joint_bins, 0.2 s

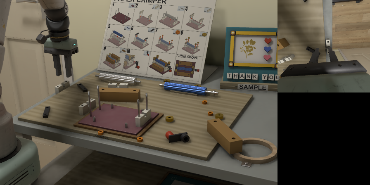R joints -13 32 3 102 -2 46 15, 539 136 76, 0 0 -100, -2 100 0, 32. Torso joints 470. Camera -659 -831 611, 81 45 -38, 47 -88 -5

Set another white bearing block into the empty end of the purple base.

123 136 128 122 127 127 133 74 128
